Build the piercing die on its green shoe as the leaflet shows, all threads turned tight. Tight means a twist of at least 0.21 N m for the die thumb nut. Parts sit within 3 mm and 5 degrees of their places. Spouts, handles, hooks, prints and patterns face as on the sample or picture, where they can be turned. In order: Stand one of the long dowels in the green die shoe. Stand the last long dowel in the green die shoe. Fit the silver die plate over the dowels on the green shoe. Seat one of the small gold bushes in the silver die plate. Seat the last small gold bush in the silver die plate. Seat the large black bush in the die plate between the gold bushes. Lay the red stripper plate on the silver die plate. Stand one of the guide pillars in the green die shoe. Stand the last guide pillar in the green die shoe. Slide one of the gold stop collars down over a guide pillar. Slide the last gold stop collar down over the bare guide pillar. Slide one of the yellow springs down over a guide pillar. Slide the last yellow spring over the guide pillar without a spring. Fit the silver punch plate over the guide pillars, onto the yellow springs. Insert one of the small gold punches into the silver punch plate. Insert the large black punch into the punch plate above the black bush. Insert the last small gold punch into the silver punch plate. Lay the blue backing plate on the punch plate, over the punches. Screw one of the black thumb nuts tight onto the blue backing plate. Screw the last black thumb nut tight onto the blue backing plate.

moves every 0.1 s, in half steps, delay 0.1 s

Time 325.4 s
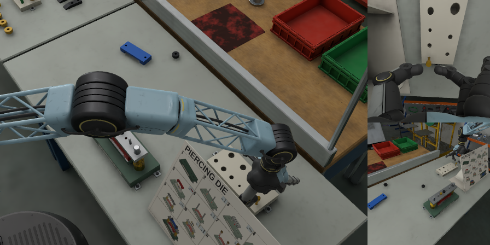C554 R558794399497600498581504558024t500475658i530625657m500523660r470625657e456677392

R498514502
R498512500t500502500m500499501
R500508500t500505500m500495501
R500506500m500495500
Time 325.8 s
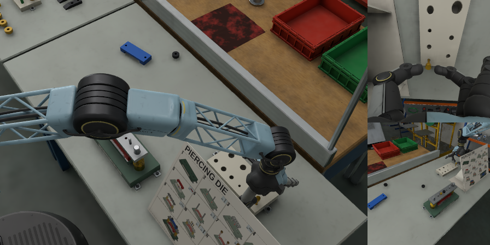C554 R558798400497600498581503558024t500476658i530625657m500523660r470625657e456679393

Rt500504500m500494500
Rt500503500m500494500
Rt500503500m500495500
Rt500503500m500494500
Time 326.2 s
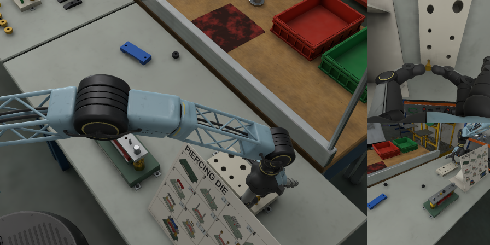C554 R558798400497600498581503558013t500480658i530625657m500516661r470625657e457680393

Rt500500499m500498499
Rt500501498i500497503m500496497r500499501
Rt500502497i500493506m500495496r500496504
Rt500504498i500493506m500495497r500494505
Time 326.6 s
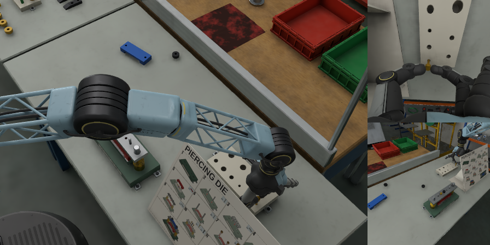C554 R558798400497600498581503558009t500481658i530625657m500513660r470624657e457680393

Ri500493505m500496499r500493505
R500492500i500493506m500495499r500494505
R500478500i500492506m500494498r500492506
R498462502t500505498i500492505m500493497r500492506
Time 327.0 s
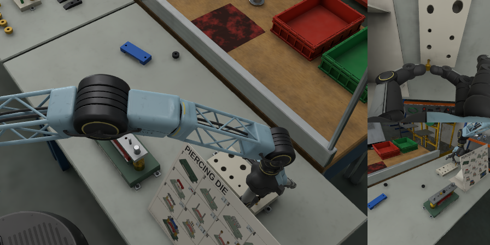C554 R558798400497600498581504558008t500482658i530616664m500513660r470617663e456679393

R494456505
R476454522t500506497i500493504m500492496r500493504
R454456544i500492505r500494504
R432456565i500492505r500494504
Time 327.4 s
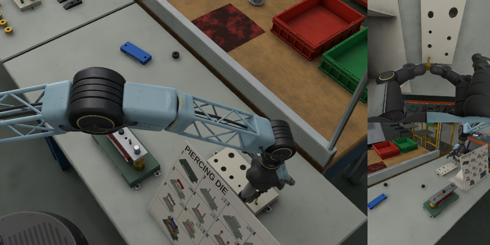C554 R557790401497600498581503558008t500482658i530607670m500513660r470609669e454673393

R422458574i500493504r500494503
R419462576i500496502r500498501e456416526
R419464576500498502500r500499500
R418464573i500498500r500497501
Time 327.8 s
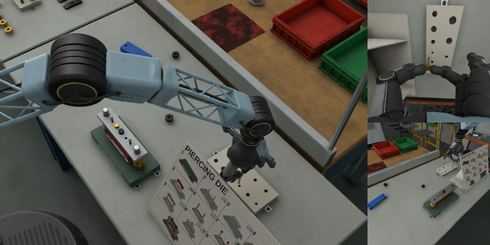C554 R542782415498600498581503558008t500482658i530598675m500513660r470601674e446655399

R416464571
R410464567i500498501r500496502
R407464560i500498501r500496502
R403462554
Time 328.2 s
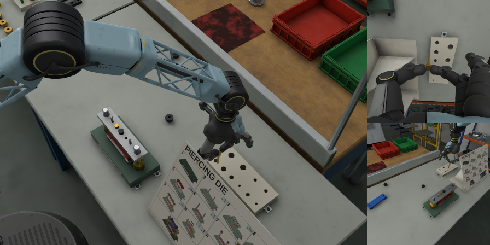C554 R525775429497600498581503559008t500482658i530596676m500513660r470598675e436640405

R402462548
R398464542500498502500
R395464533
R391464527
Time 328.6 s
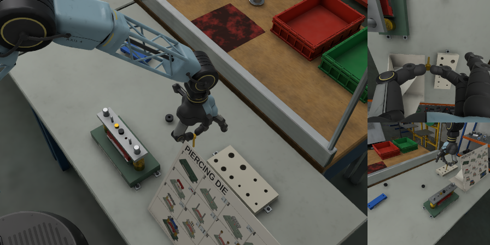C554 R506768439498600498581503559008t500482658i530594676m500513660r470595676e423626409

R390464519
R390466515
R389468513500498504500
R387476511
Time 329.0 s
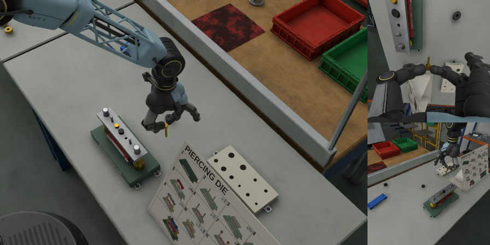C554 R484761443498600498580503559007t500482658i530594676m500513660r470595676e408614411

R385488508
R397506507
R417526507
R445538505
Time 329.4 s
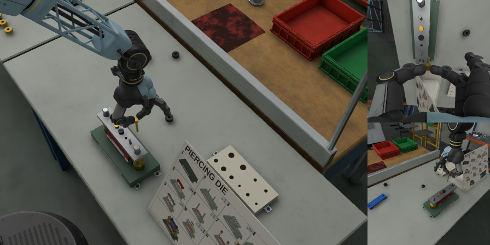C554 R461759445497600498580504560007t500482658i530594676m500513660r470595676e393605411

R472540502
R490528501
R498518500
hold
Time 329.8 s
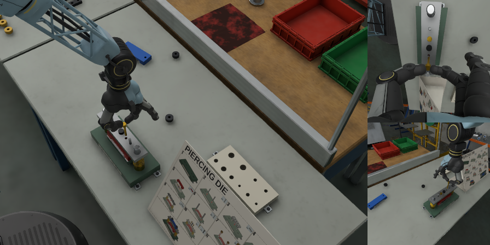C554 R454766446496600498580505560007t500482658i530594676m500513660r470595676e394606413

R500502498
hold
hold
hold
hold
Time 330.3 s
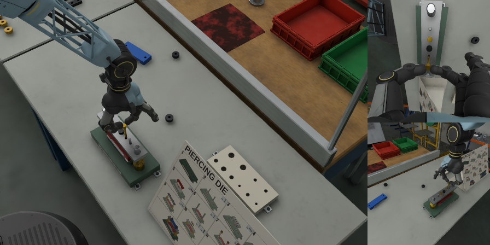C554 R454767446496600498580505560007t500482658i530594676m500513660r470595676e395606413

R498502502
R498506502498500500500
R498510502
R500510502
R500510500
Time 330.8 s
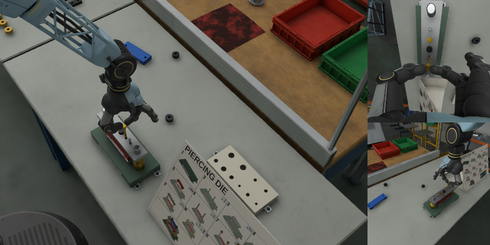C554 R453768446496600497580505560007t500482658i530594676m500513660r470595676e396607414

R500508500
R500508500
R500508500
hold
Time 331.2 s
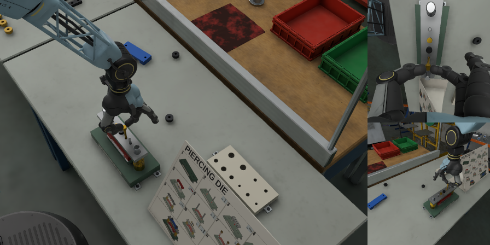C554 R454770446496600497580505560008t500482658i530594676m500513660r470595676e397608414

hold
hold
R500504500
R500510500
R498520500
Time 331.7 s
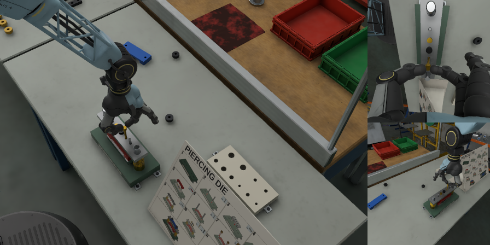C554 R454770446496600497580505560008t500482658i530594676m500513660r470595676e397608414

R498530500
R498538500
R500542500
R500542500
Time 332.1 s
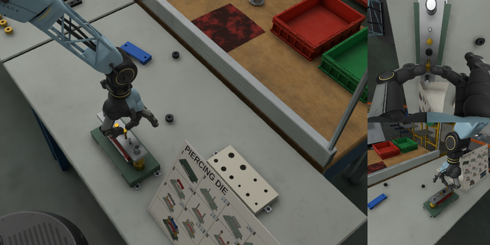C554 R453775446496600497580505560008t500482658i530594676m500513660r470595676e400610416

R500540500
R500534498e528518502
R500526498
R500522498
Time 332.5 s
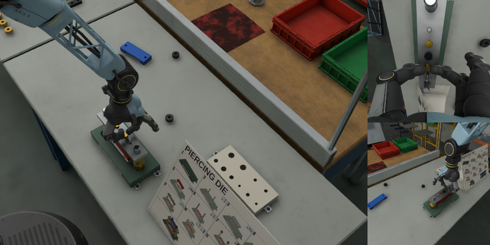C554 R453782446496600497580505560008t500482658i530594676m500513660r470595676e405613417

R500520500
R500516500
R500514500
hold
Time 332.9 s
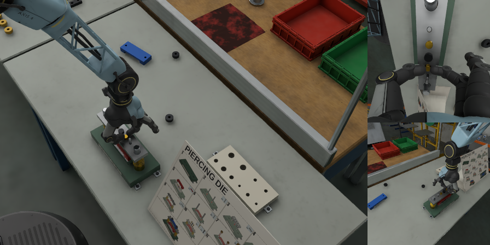C554 R453783446496600497580505560008t500482657i530594676m500513659r470595676e407614418

hold
R500510500
R500504500t500504499m500493498
R500500500t500501500m500498500
R500498500t500499500m500500499
R500496498m500501500
R500494498t500499500
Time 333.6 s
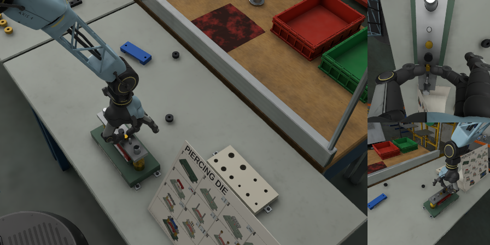C554 R453783446496600497580505560008t500481657i530594676m500513659r470595676e407614417

R500492500t500498500m500502500
R500490500t500496500i500504498m500505500r500504498
R500476502t500494500i500516491m500508500r500516491
R500462504t500496500i500517491m500507501r500517490
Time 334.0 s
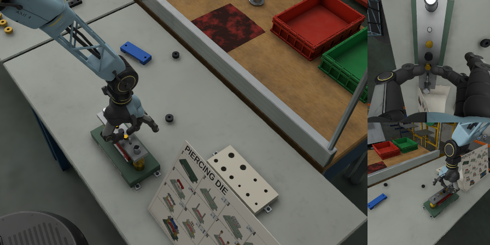C554 R453782446496600497580505560012t500479657i530595676m500515659r470596676e406613417

R501468512i500516490m500505501r500516490
R500488518t500499501i500514490r500515489
R501502514i500513490r500512491
R499502506r500508493
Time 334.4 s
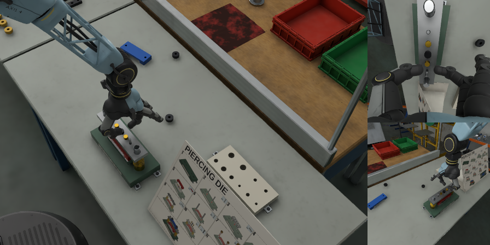C554 R453776448496600497580505560023t500476657i530615665m500522660r470616664e402611416

Ri500505496
Rr500501499
hold
Rt500498503i500499501m500503503r500502498
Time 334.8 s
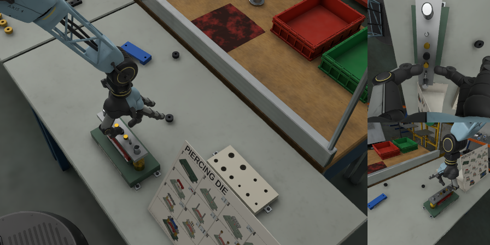C554 R453776449496600497580505560024t500475658i530624657m500522660r470620661e402611417

Rt500484514i500491508m500517514r500494505
Rt500462521i500479515m500542520r500483512
Rt500446516i500471518m500555515r500475515
Rt500448504i500476513m500548504r500478511
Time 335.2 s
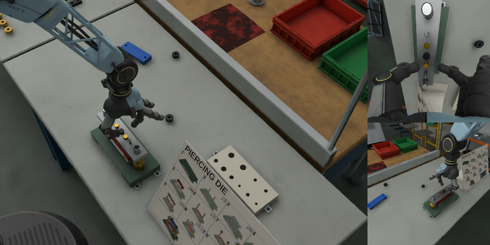C554 R453776449496600497580505560057t500460672i530616664m500541674r470614666e402611417

Rt500469498r500489504
Rt500483496m500513497
Rt500493498i500499499r500500499
hold
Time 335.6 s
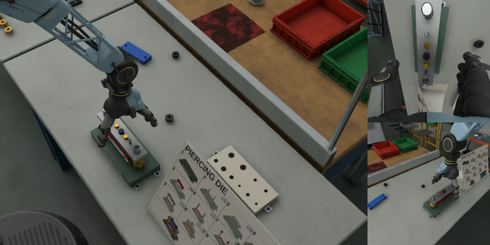C554 R453776449496600497580505560153t500411677i530591678m500588679r470591678e402611417

R499488506t500502499i500496500m500496500r500496500
R500468520t500506500i500493500m500492500r500492500
R500456548500498500500t500509500i500491500m500490500r500490500
R497462580t500510500i500490500m500490500r500490500
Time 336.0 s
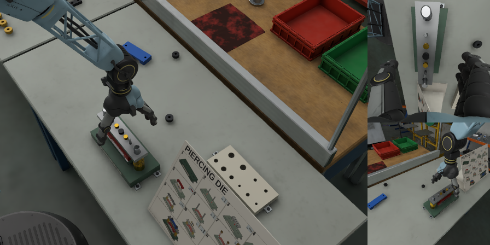C554 R453774450496600497580505560151t500412676i530586678m500585678r470587678e401610417

R497476608500496500500t500509500i500490500m500490500r500490500
R496490618500494498500t500508500i500490500m500490500r500490500
R496498620502492498500t500507500i500490500m500489500r500490500
R496506618502492498500t500506499i500489500m500489500r500489500
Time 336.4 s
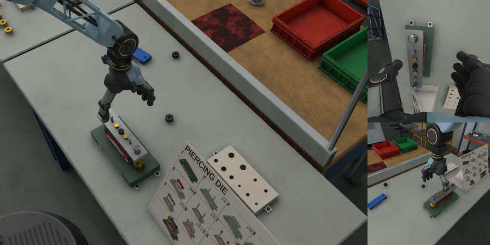C554 R453768469497600496578505562127t500423677i530574678m500572678r470573678e399610424

R498510618502494498500t500507499i500489500m500489500r500489500
R498514618502494498500t500507499i500488500m500489500r500489500
R496514618504494498500t500508500i500488500m500489500r500489500
R496518616504492498500t500509500i500488500m500488500r500488500
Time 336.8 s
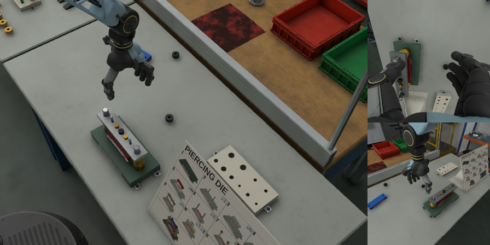C554 R453770493498600497575504566105t500430676i530560678m500559678r470560678e402616436

R496518616502492496500t500510500i500489500m500488500r500488500
R496520616502492496500t500510500i500489500m500490500r500488500
R496522616502494498500t500511500i500495500m500495500r500495500
R498526614504494498500t500510500i500495500m500496500r500496500
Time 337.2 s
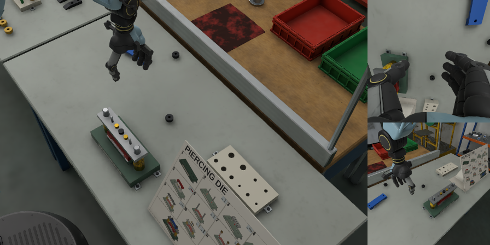C554 R452773516499600498572502570082t500440676i530546678m500545678r470546678e405624450

R497528612504492498500t500510500m500498500r500498500
R496530614504492496500t500510500i500498500e513558563
R497534612502494496500t500502500i500498500m500498500r500497500
R497540610502494498500t500501500i500499500m500499500r500499500
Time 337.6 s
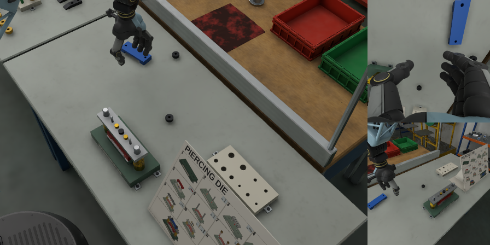C554 R451779539500600499568501573067t500452676i530542678m500542678r470542678e407635463

R497546608504492498500t500502500
R497554602i500499500m500499500r500499500
R499560588504496498500t500506499i500498499m500498499r500498499
R498566570502496498500t500502500i500501500m500501500r500501500
